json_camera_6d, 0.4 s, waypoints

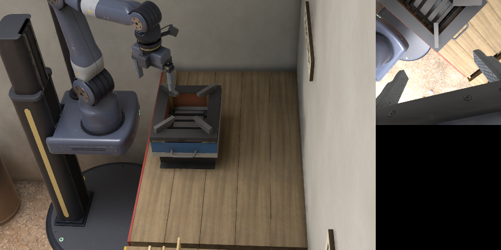R -97 -136 1712, 8 72 69, 81 35 -46, 110. Base. Camera 1465, -8 -71 -69
{"arm": {"position": [-0.097, -0.136, 1.712], "rotation": [0.575, -0.602, 0.554, 0.814, 0.353, -0.461], "gripper": 0.110}, "base": [0.000, 0.000, 0.000]}

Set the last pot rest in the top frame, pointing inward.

{"done": true}
